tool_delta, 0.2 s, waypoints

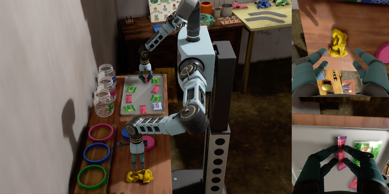R -70 1253 1948, 0 100 0, 100 0 2, 13, tips 19 -14 131, 19 15 131, -19 15 131, -19 -15 131. L -101 1157 1079, 0 100 0, -4 0 100, 66, tips 19 41 131, 19 -41 131, -19 -41 131, -19 41 131. Base. Camera 1272, -3 59 81, 100 6 0

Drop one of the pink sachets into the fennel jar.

R500500500500500500487t500510497i500485494m500485494r500514495 L500501500500500500501t500500500i500500500m500499500r500500500 B500500500
